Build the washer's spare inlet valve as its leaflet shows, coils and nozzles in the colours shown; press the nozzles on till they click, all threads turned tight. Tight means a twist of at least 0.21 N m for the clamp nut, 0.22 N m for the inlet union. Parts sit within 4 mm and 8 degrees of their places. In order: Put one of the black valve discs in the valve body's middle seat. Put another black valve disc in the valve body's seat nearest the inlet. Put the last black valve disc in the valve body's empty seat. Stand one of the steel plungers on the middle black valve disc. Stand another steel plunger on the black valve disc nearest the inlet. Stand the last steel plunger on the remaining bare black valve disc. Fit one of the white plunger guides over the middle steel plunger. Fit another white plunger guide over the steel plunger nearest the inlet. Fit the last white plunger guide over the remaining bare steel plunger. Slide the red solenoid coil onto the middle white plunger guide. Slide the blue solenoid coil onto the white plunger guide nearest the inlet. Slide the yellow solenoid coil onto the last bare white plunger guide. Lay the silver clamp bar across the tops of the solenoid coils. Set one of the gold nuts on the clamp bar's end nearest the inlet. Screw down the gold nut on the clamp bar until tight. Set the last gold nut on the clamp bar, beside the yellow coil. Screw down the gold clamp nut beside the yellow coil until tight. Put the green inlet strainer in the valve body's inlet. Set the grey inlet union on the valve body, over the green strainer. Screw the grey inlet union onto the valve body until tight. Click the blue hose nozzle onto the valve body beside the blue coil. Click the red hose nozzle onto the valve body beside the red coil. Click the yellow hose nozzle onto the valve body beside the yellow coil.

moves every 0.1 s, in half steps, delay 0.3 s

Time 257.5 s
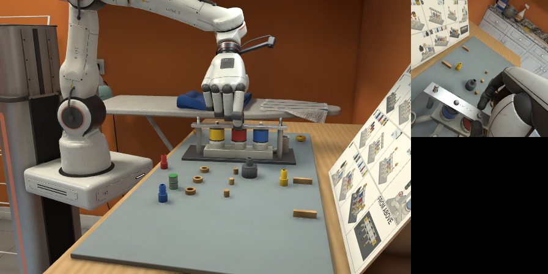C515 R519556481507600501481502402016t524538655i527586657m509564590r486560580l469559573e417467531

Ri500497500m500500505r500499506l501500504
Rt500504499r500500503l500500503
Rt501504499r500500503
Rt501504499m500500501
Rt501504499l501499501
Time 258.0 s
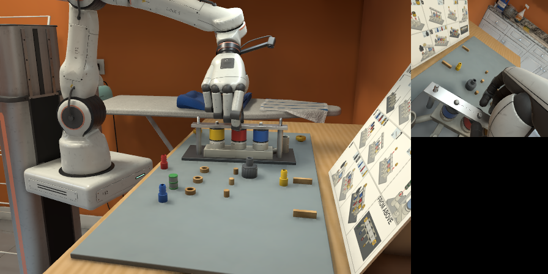C515 R519556481507600501481502402021t524536655i524595657m509562604r486557591l470556582e417467531

Rt501504499
R499488497t501504499
R497466497t501504499
R496446498t500502500
R497440501t500499500
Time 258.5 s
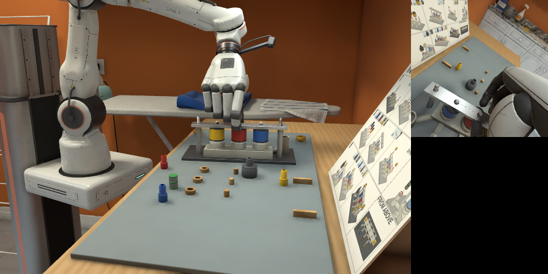C515 R519556481507600501481502402018t524538655i524594657m509561605r486557594l470555585e417467532

R500452500
R498478499t500498500
R498496499
hold
hold
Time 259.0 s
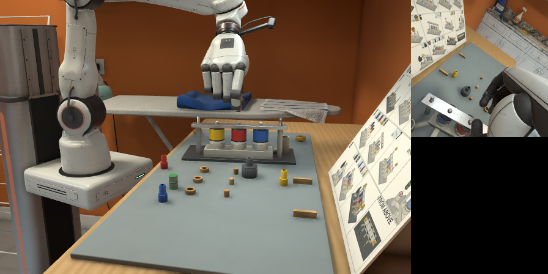C515 R519544481507600500481502402016t524541654i524594657m509561605r486557594l470555585e414467532

Rt500499502i500501503m500500501
Rt500490512i499512514m499501513
Rt499471522i500531521m498520549
Rt500459520i504546516m498551566
Rt498457508i509539505m499580555
Rt498472499i509521499m501559525
Ri506507499m502535503
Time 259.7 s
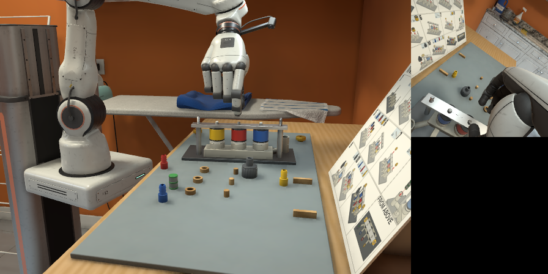C515 R519544481507600500481502402051t524521672i523618676m507568639r486557594l470555585e414467532

Rt499495499m502516499
Ri501500500
R501496503t500510501i501497500m501492500
R511494509t500517501i500492500m500488500
R522492519i500489500m500488500
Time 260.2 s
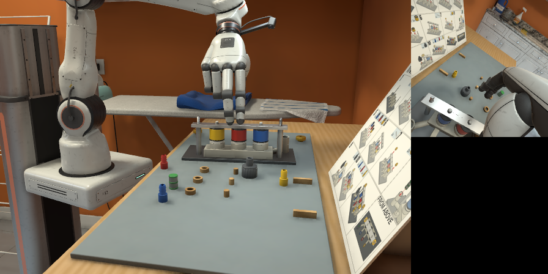C515 R519544481507600500481502402136t522484675i533647678m509646678r486557594l470555585e414467532

R530496527501500503500t499512500i500493499m500490500
R538500533t499512500i500492499m500488500
R542506537499498502500t500515500i500489500m500488500
R547508541t500513500i500489500m500488500
R552510544502498501500t500511500i500488500m500488500
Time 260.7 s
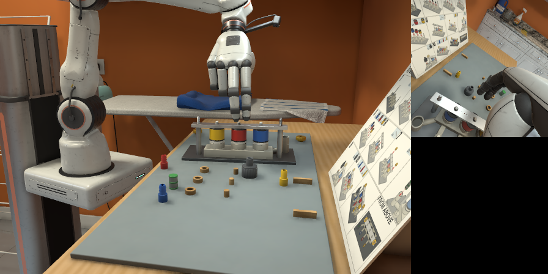C515 R524543485506600500481502402112t522502676i533635678m509634678r486557594l470555585e419467532

R554512545501498503500t500510500i500489500m500488500
R554514545t500509500i500488500m500488500
R553514547502498501500t500508500i500488500m500488500
R552512546502498501500t500508500i500488500m500488500
R552512544t500508500i500488500m500490500
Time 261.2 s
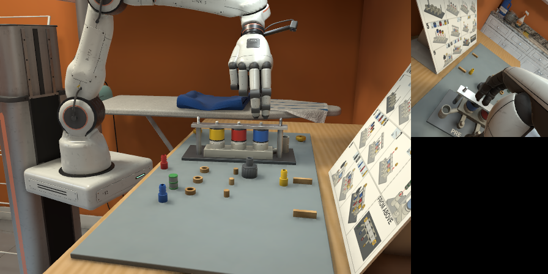C515 R537545496504600500482501402074t521521676i533618678m509614678r486557594l470555585e433471533

R551512543500498500500t500509500i500489500m500495500
R549512542t500502500i500495500m500497500
R549512542502498501500t500502500i500496500
R544512538502498501500
R540512534t501509499i500495499m500495499r500500497l500501498
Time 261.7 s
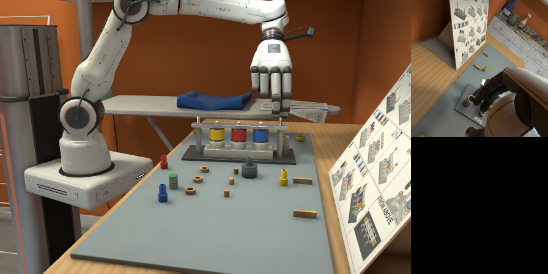C515 R552549508502600500483500401044t521533676i533599678m509597678r486557594l470555585e448478536

R533512528500498500500t500502500i500499500m500499500r500501500l500501500
R527512523t500501500i500501500m500501500r500500501l500500501
R521512521r500500501l500499501
R516512514
R510510507
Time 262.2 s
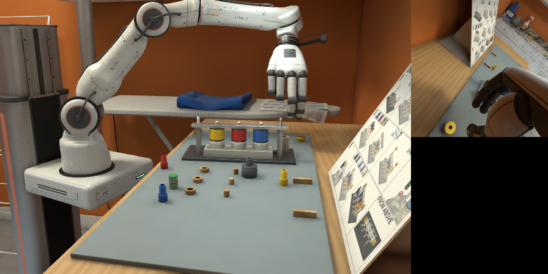C515 R565553518500600499484499401033t522540676i533594678m509593677r486557592l470556583e462487541

hold
hold
hold
hold
R504522500
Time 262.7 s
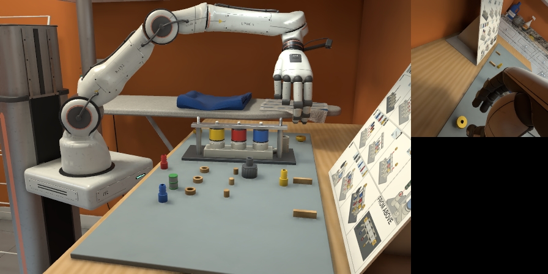C515 R569557522500600500484500401037t521537676i533596678m509596678r486557594l469555584e466491542

R512548499
R510560498
R503554497
R498540499
R496530498
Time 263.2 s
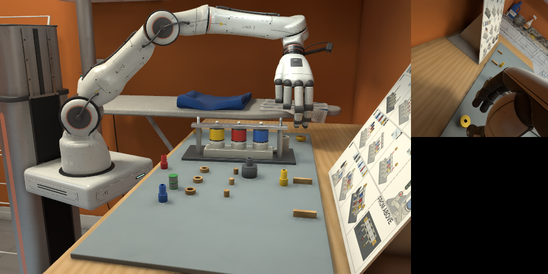C515 R570561522500600500485500401037t521537676i533596678m509596678r486557594l469555584e468493542

R498514499
hold
hold
Rt500505500i500495500m500495500
hold
